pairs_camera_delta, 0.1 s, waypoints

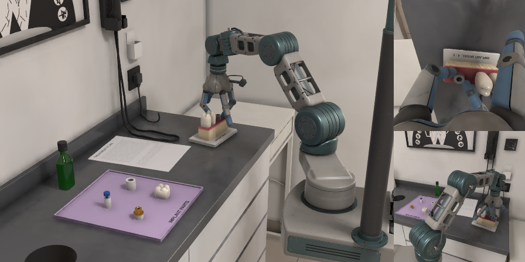R 77 -61 2073, 1 92 39, -95 13 -28, 25, tips 0 -22 157, 121 0 141, 0 22 157, -120 0 141. Camera 837, -1 -92 -39

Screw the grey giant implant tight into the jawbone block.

position x=+0 y=-1 z=+0 rotation rx=+0.3 ry=+4.7 rz=+1.7 grip=-19 thumb thumb_x=+0 thumb_y=+5 thumb_z=+0 index index_x=+2 index_y=+0 index_z=-2 middle middle_x=+0 middle_y=-5 middle_z=-1 ring ring_x=-1 ring_y=+0 ring_z=-1
